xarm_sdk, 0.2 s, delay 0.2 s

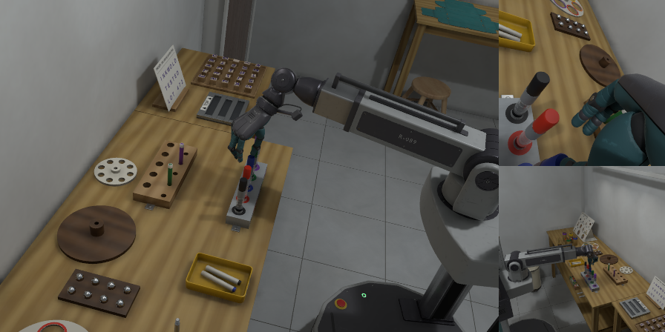R 641 -124 167, -1 -1 -100, 81 59 -1, 34, tips 14 22 123, 24 71 123, 6 72 123, -9 31 79, -18 32 70. Camera 711 992 1021, -6 -78 -62, -99 -3 13
arm.set_servo_cartesian([640.9, -123.6, 167.4, -179.3, -0.2, 126.3])
arm.set_gripper_position(314)
arm.move_thumb(14.3, 22.2, 122.6)
arm.move_index(23.7, 71.5, 122.8)
arm.move_middle(6.1, 71.8, 122.8)
arm.move_ring(-8.5, 31.3, 78.7)
arm.move_little(-18.0, 32.5, 70.3)

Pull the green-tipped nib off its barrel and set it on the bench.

arm.set_servo_cartesian([617.1, -170.6, 186.3, -179.9, 0.0, 126.3])
arm.set_gripper_position(390)
arm.move_thumb(14.8, 18.0, 122.1)
arm.move_index(23.7, 75.5, 122.8)
arm.move_middle(6.1, 75.8, 122.8)
arm.move_ring(-8.7, 31.5, 77.4)
arm.move_little(-17.7, 32.2, 70.1)
